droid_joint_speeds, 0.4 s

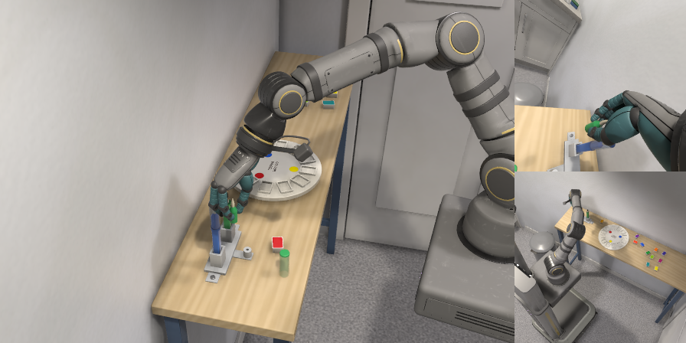R joints 26 37 69 90 -27 41 -14, 499 263 175, 1 0 -100, 56 83 0, 8, tips 13 28 104, 20 48 105, 6 49 105. Torso joints 519. Base. Camera 165 925 837, 31 -72 -61, -92 -39 -1

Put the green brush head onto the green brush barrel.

[0.16, 0.42, 0.25, -0.44, 0.08, 0.66, -0.95, 1.00, 0.003, 0.000, -0.001, 0.000, 0.000, 0.000, 0.000, 0.000, 0.000, 0.000, 0.000, 0.000, 0.000]
